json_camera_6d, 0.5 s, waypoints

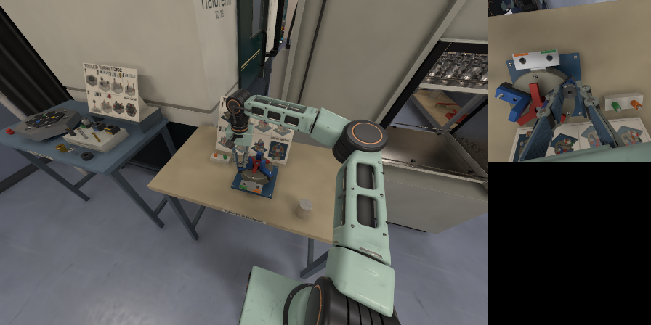R -16 -1 725, 0 69 73, -99 -11 10, 25. Base. Head 17 47. Camera 660, 0 -69 -73
{"arm": {"position": [-0.016, -0.001, 0.725], "rotation": [-0.149, 0.719, -0.679, -0.989, -0.109, 0.102], "gripper": 0.025}, "base": [0.000, 0.000, 0.000], "head": [0.302, 0.814]}

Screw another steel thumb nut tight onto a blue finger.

{"arm": {"position": [-0.017, 0.001, 0.726], "rotation": [-0.972, 0.178, -0.156, -0.237, -0.706, 0.668], "gripper": 0.000}, "base": [0.000, 0.000, 0.000], "head": [0.303, 0.814]}
